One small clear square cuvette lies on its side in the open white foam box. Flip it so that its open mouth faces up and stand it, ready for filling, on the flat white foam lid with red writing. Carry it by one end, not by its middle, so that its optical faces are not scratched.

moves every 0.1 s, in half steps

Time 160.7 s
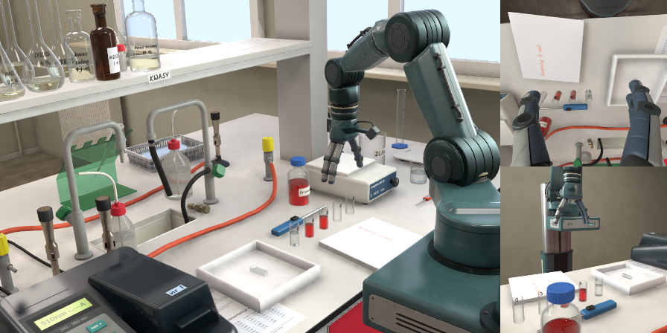C519 R547613562500600500431500428106t500437622i510562623m490562623e572533515

R501498497t500501500i500499500m500499500
R495500498503510503500t500509500i500491500m500491500
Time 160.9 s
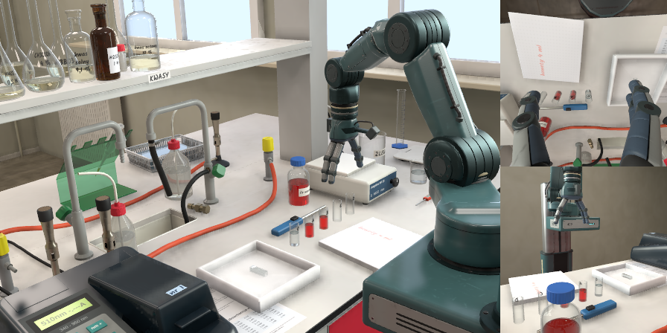C519 R547613562500600500431500428106t500437622i510562623m490562623e572533515

R483502501509526505500t500512500i500488500m500488500
R471506504512542508500t500511499i500489499m500489499
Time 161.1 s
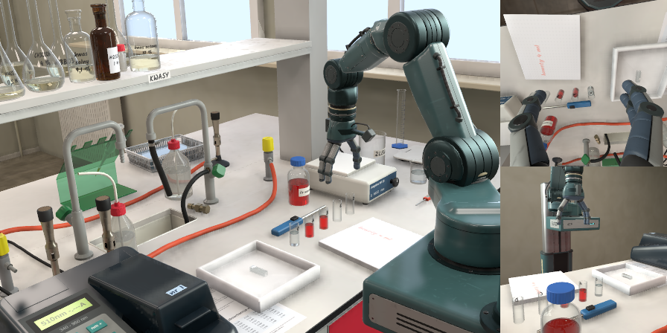C519 R544613563498600504423501437092t500446623i510552624m490552624e572533515

R461510506515554513500t500508499i500490499m500490499
R453516508517562519500t500507500i500489500m500489500
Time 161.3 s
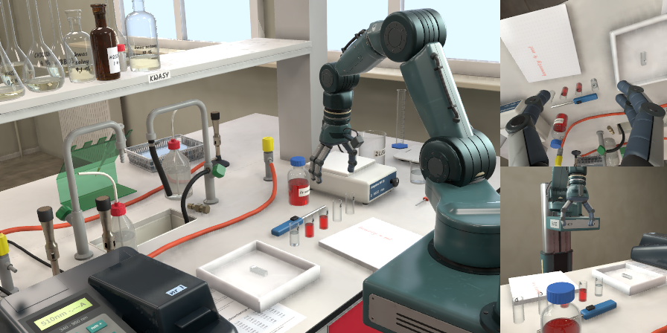C519 R541614563495600508414500450084t500450622i510548623m490548623e570533514

R449520508517568523500t500506500i500488500m500488500
R446526507512570527500t500506500i500488500m500488500
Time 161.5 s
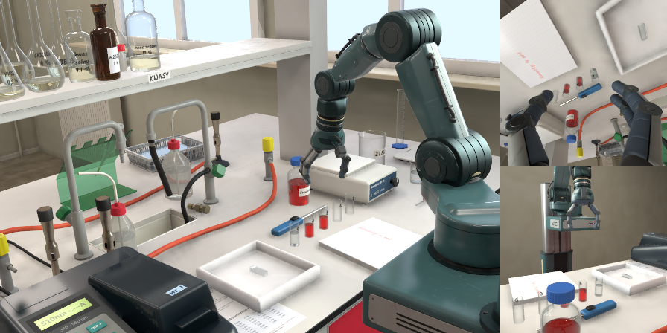C519 R534617565489598518403493478071t500455622i510539623m490539623e568532513

R442532508509568531500t500507500i500488500m500488500
R442536506508568533500t500508500i500488500m500488500
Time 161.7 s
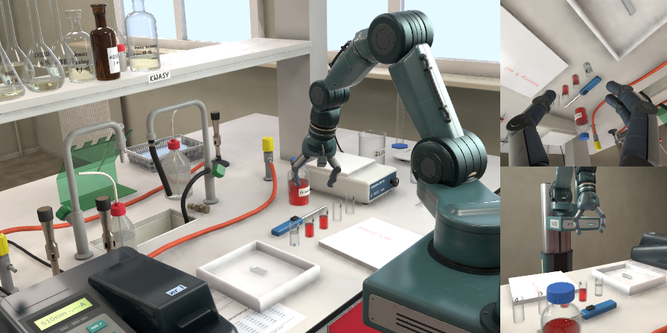C519 R527621566483595525402482502060t500458622i510533623m490533623e565533514

R443540504506566537500t500508500i500488500m500488500
R443544499503564540500t500509500i500488500m500488500
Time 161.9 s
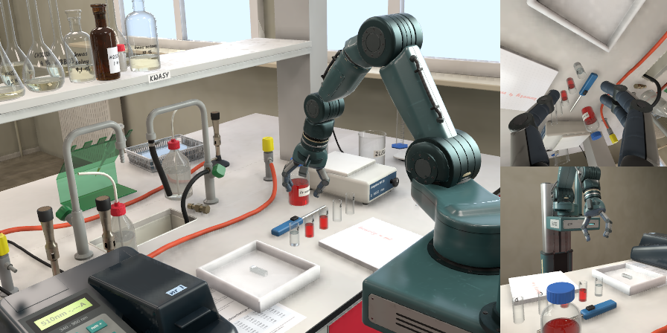C519 R522625567479593530406472520051t500462622i510528623m490528623e560534515

R445546494502564543500t500509500i500490500m500490500
R445548490496562545500t500511500i500495500m500495500
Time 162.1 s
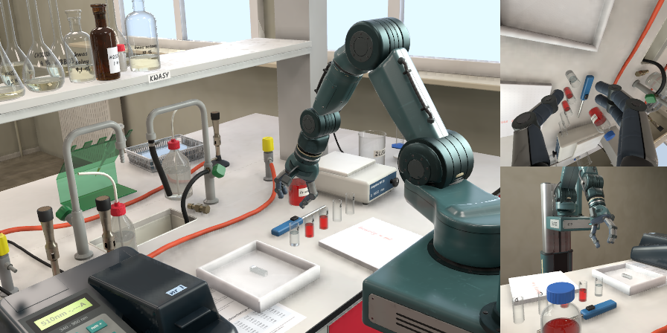C519 R516630567473589536418459541039t500467622i510521623m490521623e555536516

R447552484493558547500t500512500i500496500m500496500
R454554481492556550500i500499500m500499500e469544518
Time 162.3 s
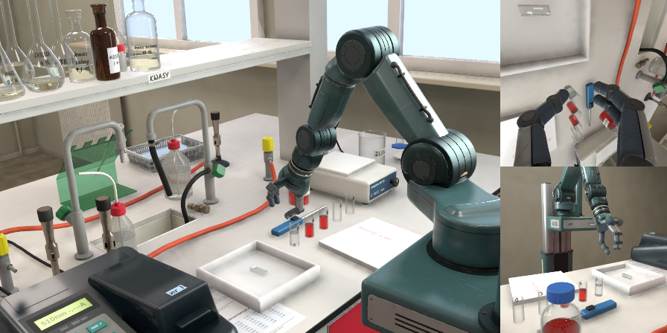C519 R509637565465584541443446561028t500476622i510518623m490518623e552540518

R460552474489554553500t500503499i500495499m500495499
R462552464485552555500t500504500i500499500m500499500
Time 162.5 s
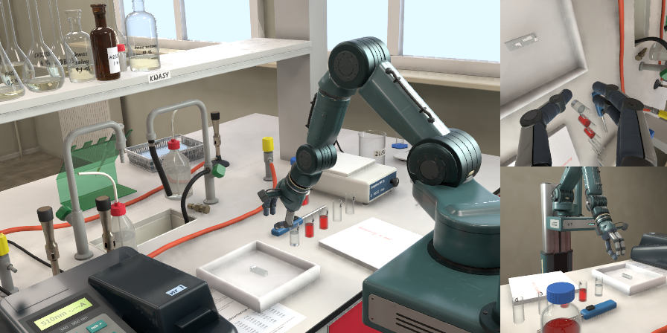C519 R504642562457578546467440573024t500478622i510517623m490517623e548545520

R466552458481550555500t500503499i500498499m500498499
R473550451479548555500t500507499i500496499m500496499
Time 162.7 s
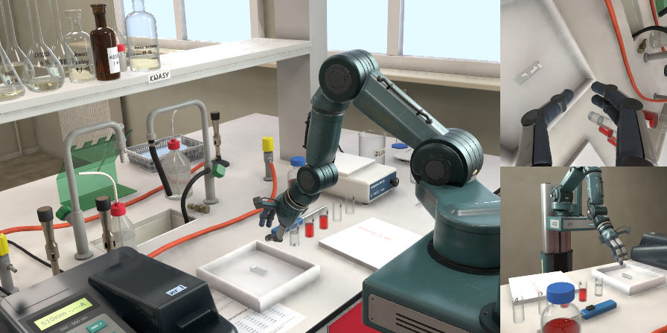C519 R500648558451572548493441581021t500481622i510516623m490516623e543550520

R482546445477546556500t500501500i500499500m500499500
R493536444475540553500t500503500i500498500m500498500
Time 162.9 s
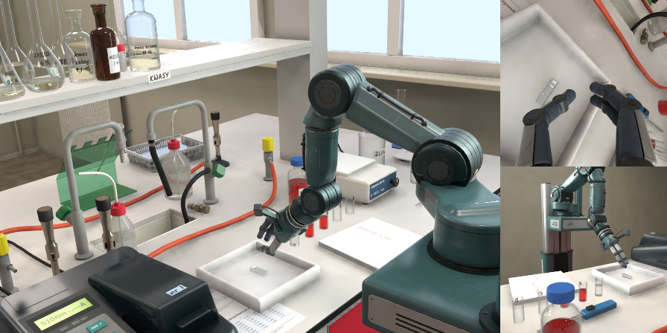C519 R499653552445566551518449584018t500483622i510514622m490514622e538557519

R499528448477534547500t500499501i500503501m500503501
R502520455482526539500
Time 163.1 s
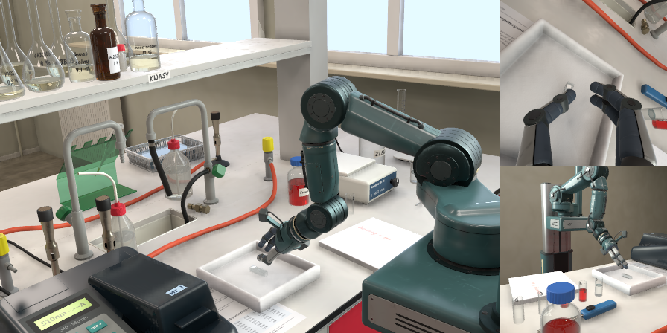C519 R498656546441561553535460585018t500483622i510515623m490515623e534562517

R504514465486518528500
R504506479490510517500
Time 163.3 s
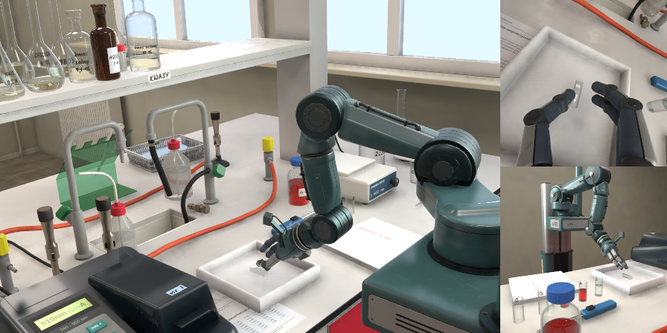C519 R498657544439558553542466584020t500482622i510517623m490517623e531566515

hold
hold
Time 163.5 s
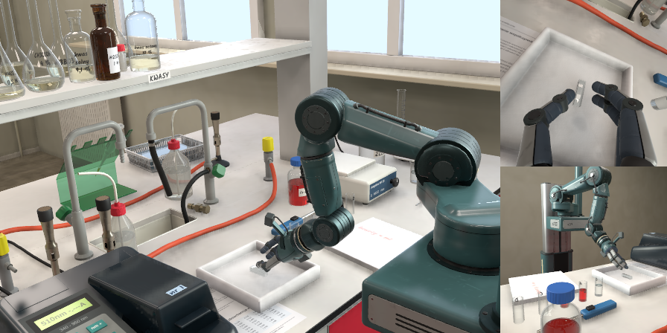C519 R499657543438557553544469584020t500482622i510517623m490517623e530567514

hold
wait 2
R504498498500502500500
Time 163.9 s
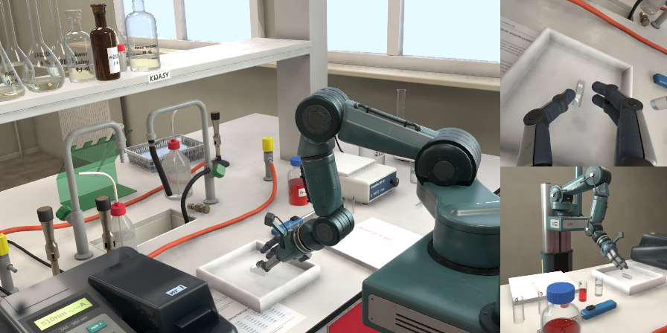C519 R499657543438557553544469584020t500482622i510517623m490517623e530567514

hold
hold
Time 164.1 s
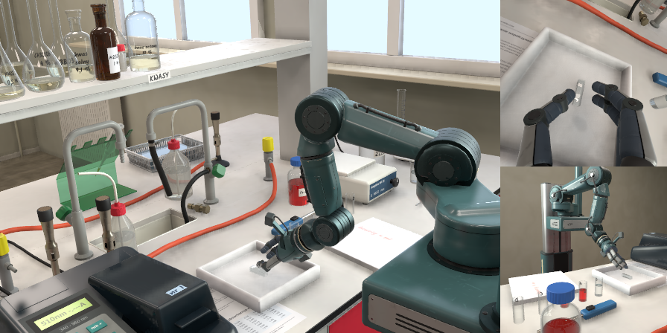C519 R499657543438557554545469584020t500482622i510517623m490517623e530567514

R502500499
R499510498
